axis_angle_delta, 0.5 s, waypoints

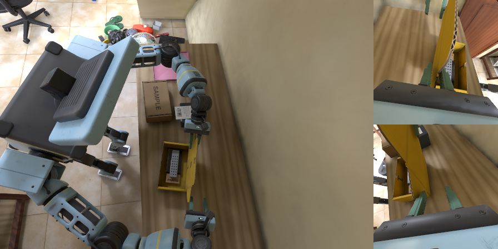R 654 -198 151, -8 73 -68, 99 12 1, 46. L 583 27 165, 10 -73 -67, -99 -14 0, 18. Base. Camera 501 -232 1022, 3 38 -92, 97 22 12

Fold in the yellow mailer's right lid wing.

right position: -0.1 0.0 -0.1; rotation: -0.19 0.88 0.43 0.1
left position: 0.1 -0.3 -0.4; rotation: 0.28 -0.69 0.67 0.2; gripper: 0.0
base: 0.0 0.0 0.0
